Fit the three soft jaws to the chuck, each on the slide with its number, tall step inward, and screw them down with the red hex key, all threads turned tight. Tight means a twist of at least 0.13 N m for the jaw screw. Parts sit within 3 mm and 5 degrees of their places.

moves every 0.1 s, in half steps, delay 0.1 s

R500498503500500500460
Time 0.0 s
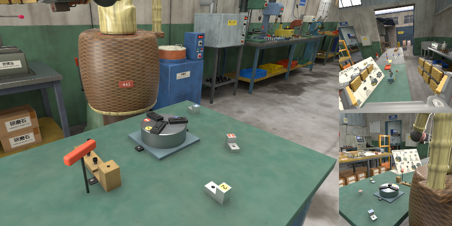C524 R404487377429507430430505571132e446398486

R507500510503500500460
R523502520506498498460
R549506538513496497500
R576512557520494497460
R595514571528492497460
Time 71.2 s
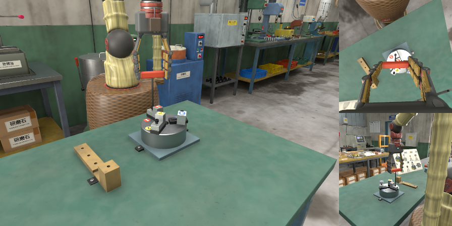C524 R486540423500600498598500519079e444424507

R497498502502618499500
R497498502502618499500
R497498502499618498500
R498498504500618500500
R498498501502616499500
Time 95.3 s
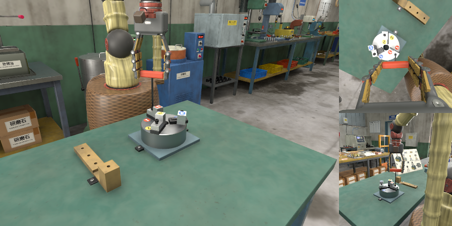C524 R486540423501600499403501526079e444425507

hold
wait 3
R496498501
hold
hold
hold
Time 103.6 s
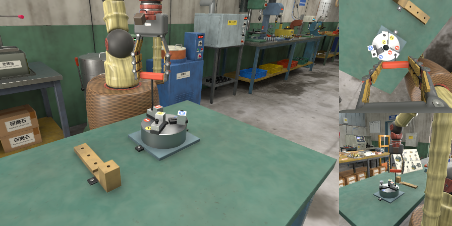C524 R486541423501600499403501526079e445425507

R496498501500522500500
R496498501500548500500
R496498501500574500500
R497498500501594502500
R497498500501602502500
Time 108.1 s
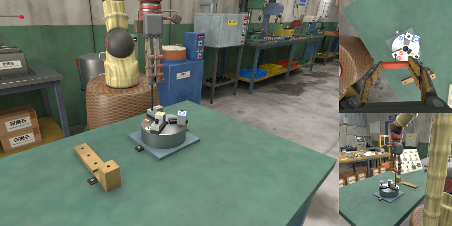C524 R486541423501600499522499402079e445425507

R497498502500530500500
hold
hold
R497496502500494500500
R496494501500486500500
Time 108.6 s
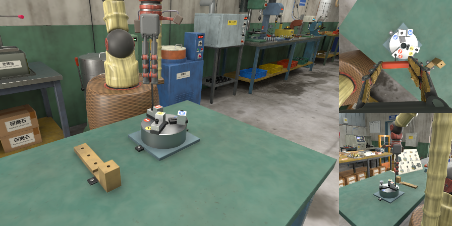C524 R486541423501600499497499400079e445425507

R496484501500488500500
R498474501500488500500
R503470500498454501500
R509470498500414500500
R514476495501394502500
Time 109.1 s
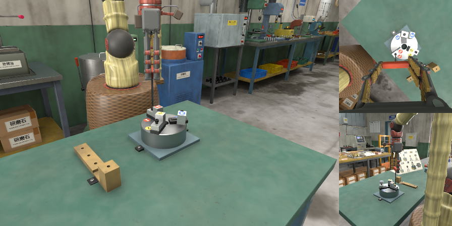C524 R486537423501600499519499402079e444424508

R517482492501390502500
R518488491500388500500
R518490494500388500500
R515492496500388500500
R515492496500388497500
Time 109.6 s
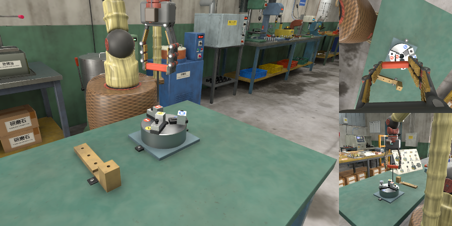C524 R492534421500600499594500466079e445424506

R516494495500388497500
R516496495500390500500
R515496493500390500500
R515496493500388500500
R514496495499388498500
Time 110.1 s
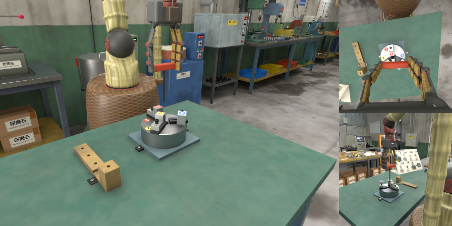C524 R497533419500600500576500565079e447424502

R515496496499388498500
R516494495499390498500
R516496495500390500500
R516496495500388500500
R516496495499388498500
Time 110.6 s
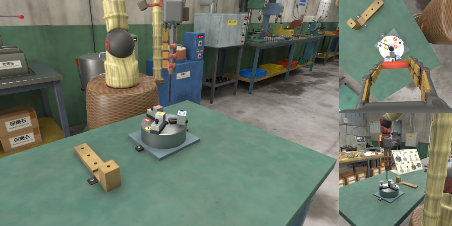C524 R501533417501600500480501598079e450424499

R516496495499388498500
R516498495499388498500
R520500493500388500500
R520502493500390500500
R518506494499400498500
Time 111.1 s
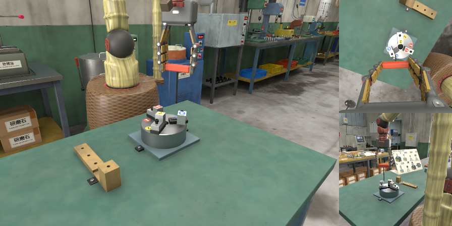C524 R507533415501600499405501530079e453424496

R513510497499414498500
R507512500499444498500
R501512502500472500500
R497506502
hold
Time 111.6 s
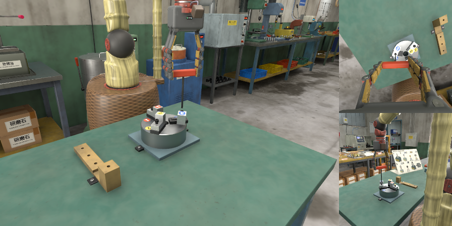C524 R511537414501600499406500466079e455425493

R497496500499500498500
Re502512496
R497496502
R497496502500500500500
hold
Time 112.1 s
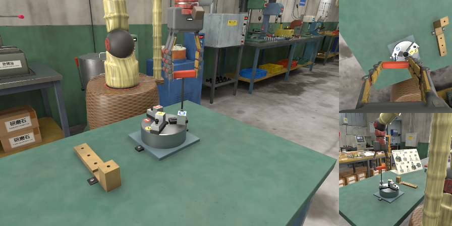C524 R511537414501600499406501465079e455426493

R498500501
R498504501
R497506502
R497504502500502500500
R497500502500516500500
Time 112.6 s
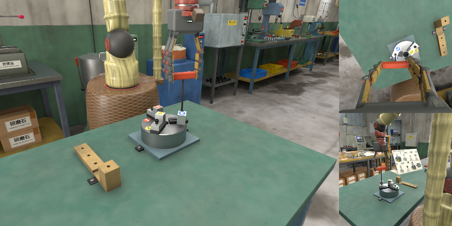C524 R511538414501600499406501465079e455426493

R498498504500532500500
R495498504500550500500
R494498502500562500500
R496498498501568502500
R499498498501568502500
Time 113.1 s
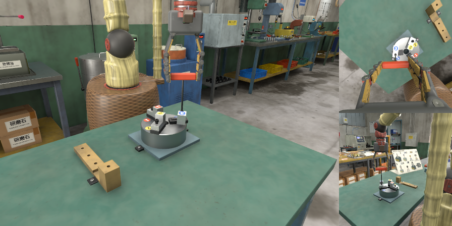C524 R511539414502600499400502500079e455426493

R500498500501568502500
R498500501500568500500
R497500502500566500500
R497502502500562500500
R497504502500556500500
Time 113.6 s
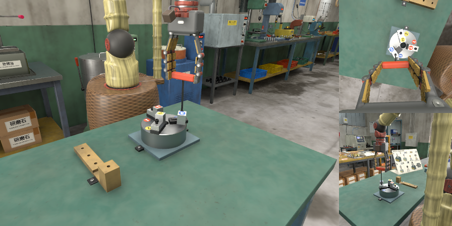C524 R511539414501600499420501560079e456426492

R497504502500546500500
R497504502500528500500
hold
hold
R497496502
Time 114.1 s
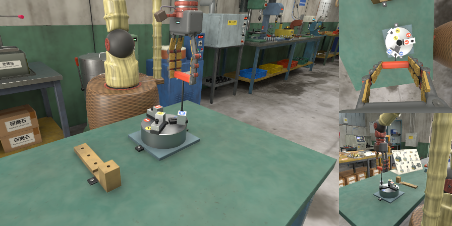C524 R511539414501600499445501584079e456426492

R497492502500494500500
R497490502500466500500
R497492502500438500500
R497496502500438500500
R497500502500454500500
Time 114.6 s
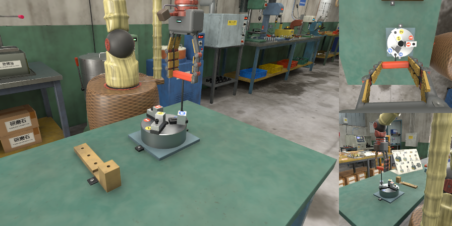C524 R511538414501600500427501568079e455426493

R498504501
R498504501499504498500
R497506500499528498500
R497506500499546498500
R497506500500552500500
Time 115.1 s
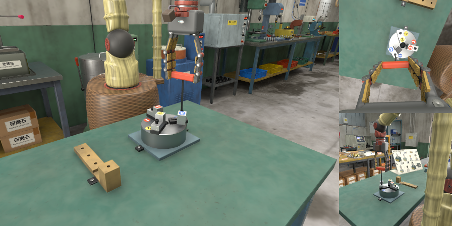C524 R511539414501600500419501559079e456426492

R498506501500550500500
R497506502499532498500
hold
R497506502499504498500
hold
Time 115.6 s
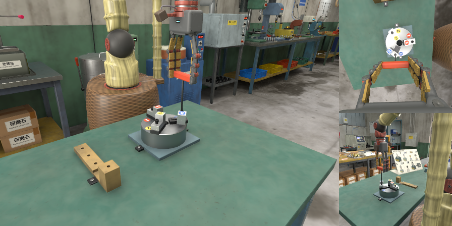C524 R511539414501600500442501582079e456426492

hold
R498498501
R498490501499494498500
R498488501499462498500
R497490502500428500500
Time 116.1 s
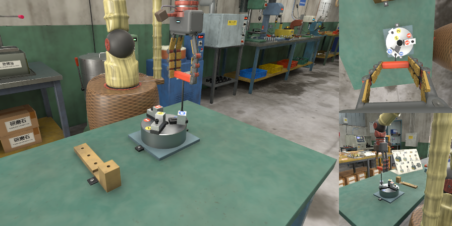C524 R511539414501600499441501581079e455426492

R495496504498412501500
R497498502500408500500
R497498502500408500500
R497498500500416500500
R497500500500448500500
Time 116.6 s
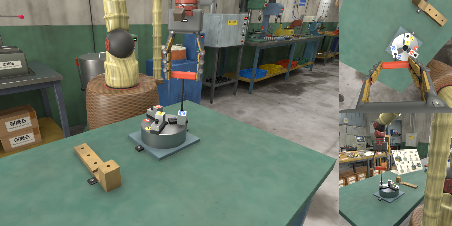C524 R511538414501600500401501515079e455426493

R498502501
R498500501499514498500
R500498503499534498500
R498498504500550500500
R498498504500562500500
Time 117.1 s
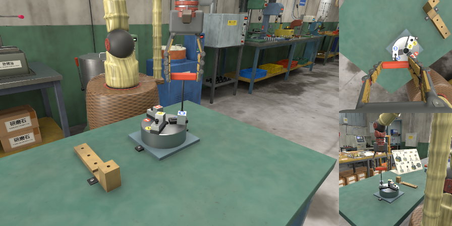C524 R511539414501600499400501505079e456426492

R497498502500568500500
R496498501502568499500
R494498499502568499500
R496498498502568499500
R497500500500566500500
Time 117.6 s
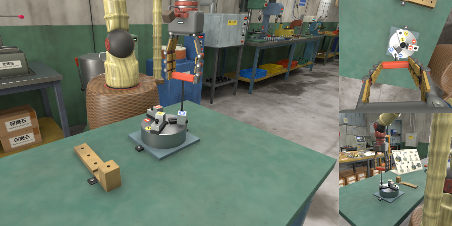C524 R511539414501600499422501562079e455426492

R498500501500562500500
R498500501498556501500
R498500501500546500500
R497500502500526500500
hold
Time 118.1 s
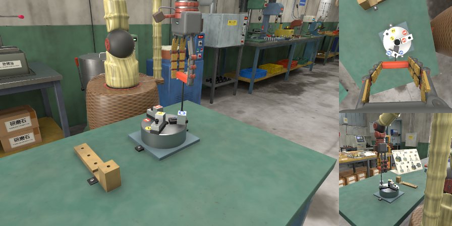C524 R511540414501600499466501594079e456426492

R497498502500502500500
hold
R498496501500500500500
R498496501500502500500
R497498502500522500500
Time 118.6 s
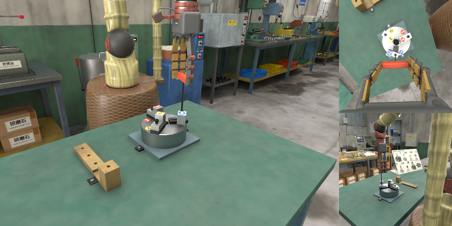C524 R511540414501600499470501595079e456426492

R497498502500548500500
R497498502500576500500
R496498501500598500500
R496498501502608499500
R496498501502610499500
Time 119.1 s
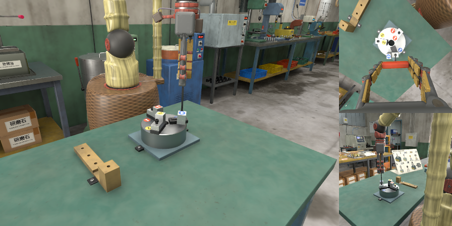C524 R511540414501600499524501597079e456426492

R497498502500610500500
R497498502500610500500
R497498502500610500500
R496498501502610499500
R496498501502610499500
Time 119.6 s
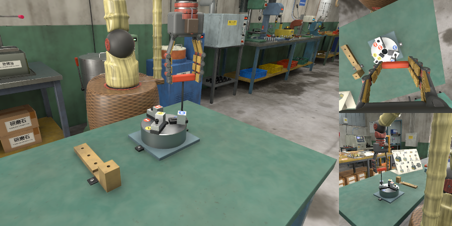C524 R511540414501600499596499528079e456426492

R497498502500610500500
R497498502500610500500
R497498502500610500500
R497498502500610500500
R497498502501610502500
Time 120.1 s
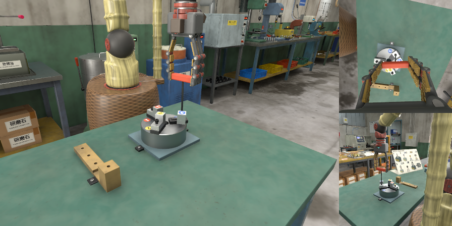C524 R511540414501600499572498431079e456426492

R497498502500610500500
R497498502500610500500
R497498502500610500500
R498498501501606502500
R498498501501586502500
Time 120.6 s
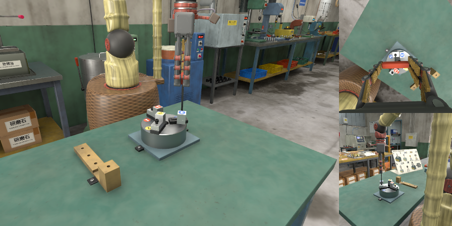C524 R511540414501600499477499403079e456426492

R497496502500562500500
R497488502500534500500
R497482502500506500500
R497484502500476500500
R498492501500448500500
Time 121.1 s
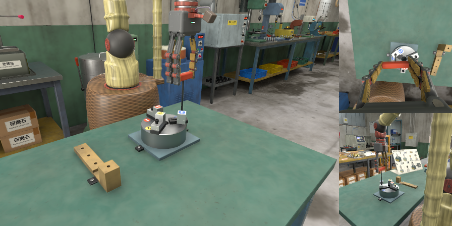C524 R511539414501600499435500424079e455426493

R497496500500418500500
R497496500500396500500
R496496501500386500500
R497496502500384500500
R498496501500384500500
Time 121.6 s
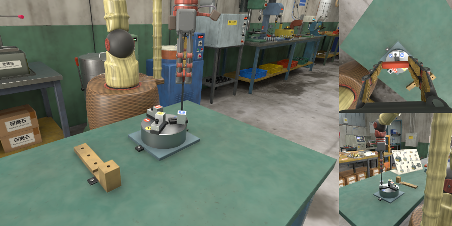C524 R511538414501600499508499400079e455425492

R498496501500384500500
R498496501500384500500
R497496502500382500500
R496496501500382500500
R497498500500384500500
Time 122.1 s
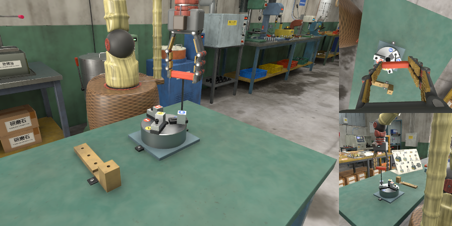C524 R511538414501600499593499463079e455425492

R498498501500384500500
R498496501500382500500
R497496502500382500500
R497496502500384500500
R497498502499384498500
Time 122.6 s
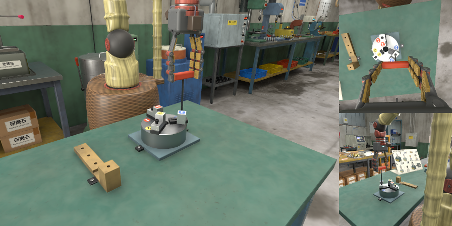C524 R511538414501600499575500567079e456425492

R498496501499382498500
R498496501500382500500
R498496501498384501500
R497498502498384501500
R497496502500382500500
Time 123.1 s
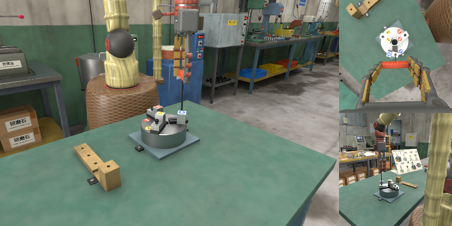C524 R511538414501600499474501597079e456425492

R497496502500382500500
R497496502500388500500
R497496502500408500500
R498498501500434500500
R497504500500464500500
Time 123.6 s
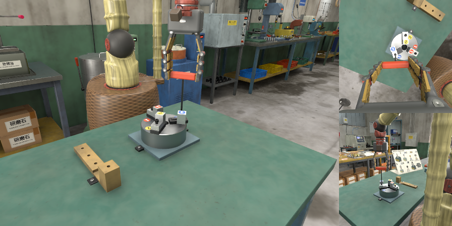C524 R511538414500600499404501527079e456425492

R496510501
R497506502
R497500502500500500500
hold
hold
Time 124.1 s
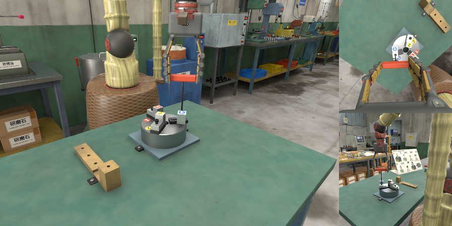C524 R511540414501600499401501511079e456426492

R497498502500524500500
R497498502500554500500
R497498502500584500500
R497498500500604500500
R497498500502614499500
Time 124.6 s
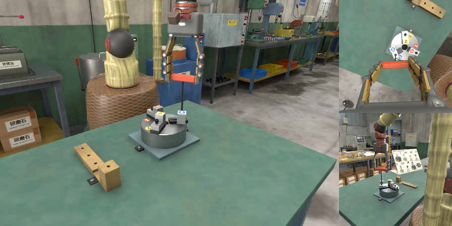C524 R511540414501600499412502547079e456425492

R497498500502618499500
R498498501500618500500
R497498502500616500500
R496498501500616500500
R496498501502618499500
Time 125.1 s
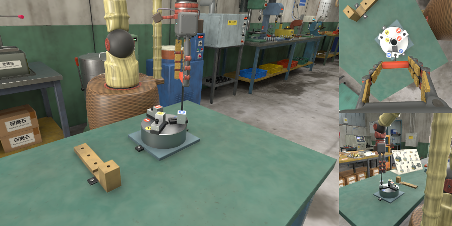C524 R511540414501600499501501600079e456425492

R496498501502618499500
R497498502500616500500
R497498502500616500500
R497498502500618500500
R496498501502618499500
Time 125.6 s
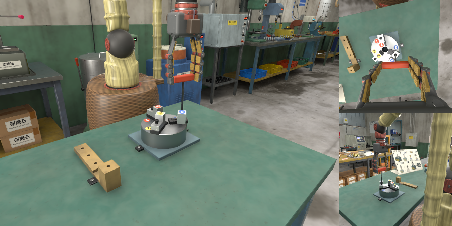C524 R511540414501600499590500544079e456425492

R496498501502616499500
R497498502500618500500
R497498502501618502500
R497498502500616500500
R497498502500616500500
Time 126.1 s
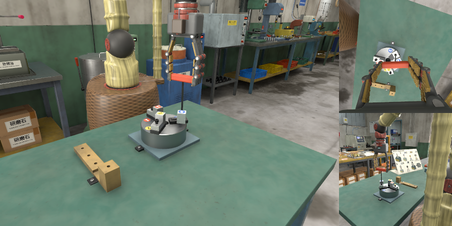C524 R511540414501600499579499438079e456425492

R497498502500618500500
R497498502500618500500
R497498502500616500500
R498498501501612502500
R498498501501592502500
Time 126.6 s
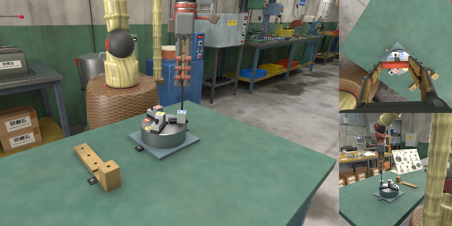C524 R511540414501600499480499402079e456425492

R497496502500568500500
R497490502500536500500
R497482502500508500500
R496482501500476500500
R497490500500448500500
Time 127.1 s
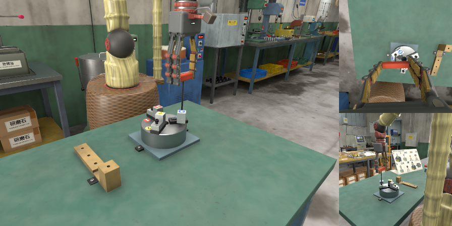C524 R511539414501600499434500425079e455425492

R498496501500418500500
R500498500500396500500
R498496501500386500500
R496496501500384500500
R496496501500382500500
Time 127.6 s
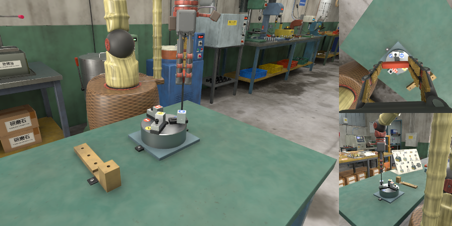C524 R511539414501600499508499400079e456425492

R498496501500382500500
R498496501500384500500
R498496501500384500500
R498496501500382500500
R498496501500382500500
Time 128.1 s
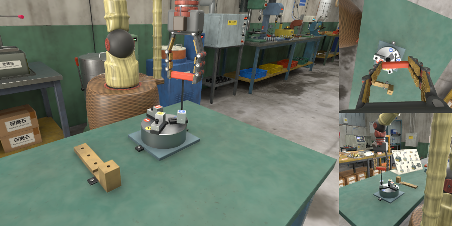C524 R511538414500600499593499462079e456425492

R496496501500384500500
R496496501500384500500
R497496502499384498500
R498496501500382500500
R498496501500382500500
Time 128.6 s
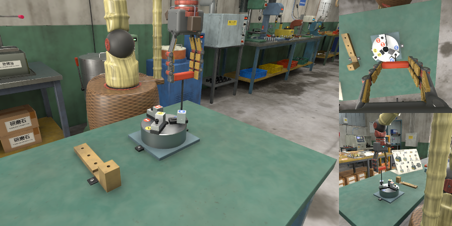C524 R511538414501600499575500566079e456425492

R498498501500384500500
R497498502500384500500
R497496502500382500500
R497496502499382498500
R498496501499384498500
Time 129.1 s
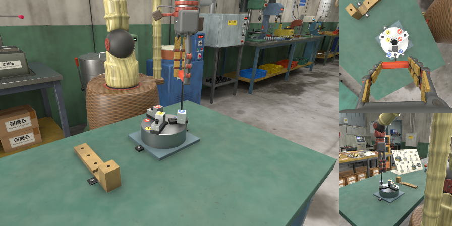C524 R511539414500600500474501596079e456425492

R497496502500384500500
R497496502500386500500
R498496501500406500500
R498498501499434498500
R497504502499464498500
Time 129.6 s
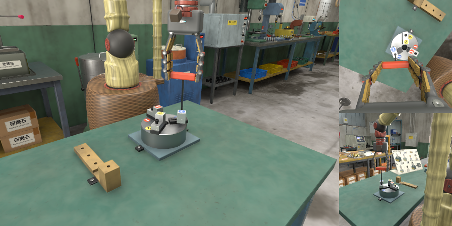C524 R511539414501600500404501527079e456425492

R496510501
hold
R497500502
Re500518500
hold
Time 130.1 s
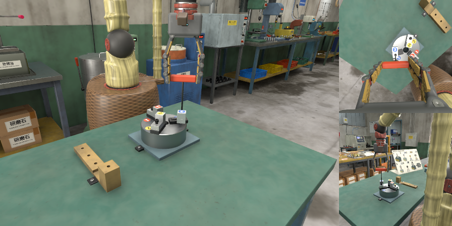C524 R511540414501600499401501511079e456425492

hold
R498498501500524500500
R498498501501552502500
R498498501500582500500
R496498501500606500500
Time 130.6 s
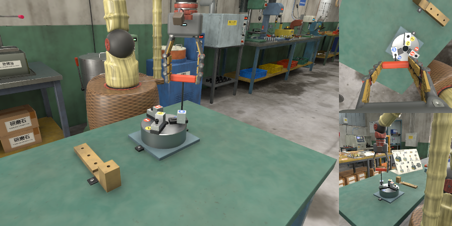C524 R511540414501600499405501530079e456426492

R496498501500616500500
R496498501500616500500
R496498501500616500500
R496498501500616500500
R496498501500618500500
